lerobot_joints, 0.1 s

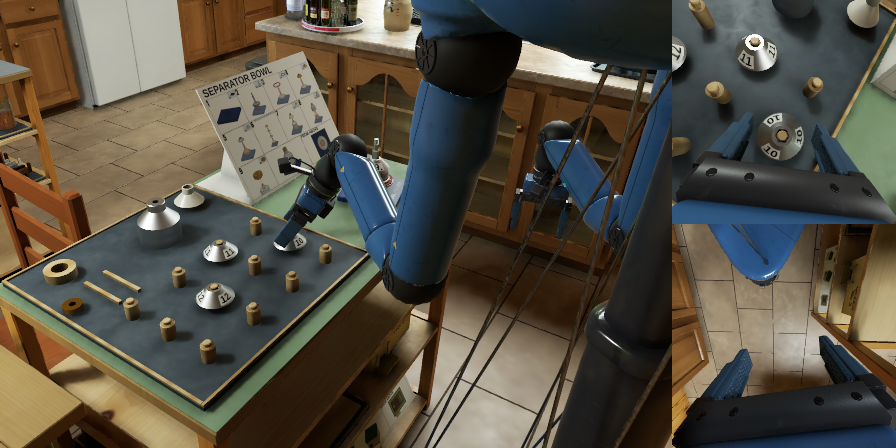R joints 17 -9 115 0 -107 31, 360 -302 879, -2 1 -100, 75 66 -1, 94. L joints -8 4 105 -30 -91 -123, 523 263 935, 32 45 -83, 81 -58 0, 82. Torso joints 750. Base. Camera -429 647 1579, 75 -40 -53, -45 -89 2
{"right_j1.pos": 17.2, "right_j2.pos": -8.6, "right_j3.pos": 114.7, "right_j4.pos": 0.1, "right_j5.pos": -107.3, "right_j6.pos": 31.3, "right_grip.pos": 100, "left_j1.pos": -8.2, "left_j2.pos": 4.0, "left_j3.pos": 104.5, "left_j4.pos": -29.8, "left_j5.pos": -91.2, "left_j6.pos": -122.7, "left_grip.pos": 87, "t1.pos": 749.6, "forward.pos": 0.0, "left.pos": 0.0, "turn_left.pos": 0.0}

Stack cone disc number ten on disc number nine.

{"right_j1.pos": 17.2, "right_j2.pos": -8.6, "right_j3.pos": 114.7, "right_j4.pos": 0.1, "right_j5.pos": -107.3, "right_j6.pos": 31.3, "right_grip.pos": 100, "left_j1.pos": -8.2, "left_j2.pos": 3.3, "left_j3.pos": 102.4, "left_j4.pos": -29.7, "left_j5.pos": -88.6, "left_j6.pos": -121.3, "left_grip.pos": 87, "t1.pos": 749.7, "forward.pos": 0.0, "left.pos": -0.1, "turn_left.pos": 0.0}
